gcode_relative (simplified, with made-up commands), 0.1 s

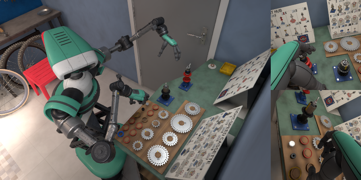R 410 8 128, 2 0 -100, 92 38 2, 32, tips 16 14 110, 16 78 110, 6 43 74, -10 40 66, -21 39 60. L 553 276 271, -11 -41 -90, -96 28 -1, 96, tips 15 12 123, 21 -106 124, 4 -106 125, -13 -107 122, -28 -104 102. Base. Camera 609 -644 995, -21 64 -74, 97 20 -10

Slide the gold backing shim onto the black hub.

T1 G91 G1 X-1.5 Y-2.7 Z-0.5 A-0.1 B0.0 C3.9 S17.3
T1 M100 (thumb) 0.5 3.3 0.0
T1 M100 (index) 0.5 -3.8 0.1
